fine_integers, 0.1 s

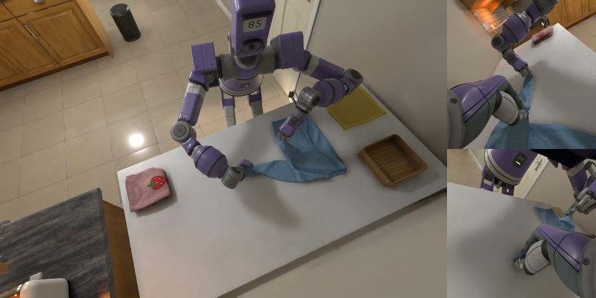R 487 -91 814, 0 1 -100, -76 65 1, 0, tips 16 40 123, 17 55 124, 7 45 63, -10 44 56. L 384 123 919, 3 -3 -100, -63 77 -4, 0, tips 15 -41 123, 17 -55 124, 7 -45 63, -10 -43 56. Base. Camera 888 -149 1833, -47 -2 -88, 13 99 -9
48712,-9068,81432,13052,-28565,-99,0,1576,3961,12309,1670,5503,12411,679,4495,6308,-985,4351,5554,38359,12317,91857,-10499,29385,-534,0,1470,-4105,12272,1671,-5501,12389,652,-4519,6269,-1008,-4305,5553,0,0,0

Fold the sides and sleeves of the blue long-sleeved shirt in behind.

48736,-9116,81184,13052,-28558,-59,0,1969,7244,10510,2259,2405,10605,676,4501,6307,-983,4355,5546,38192,12569,91959,-10685,29390,-576,0,1958,-7261,10571,2253,-2503,10660,647,-4503,6287,-1006,-4290,5562,3,0,-1
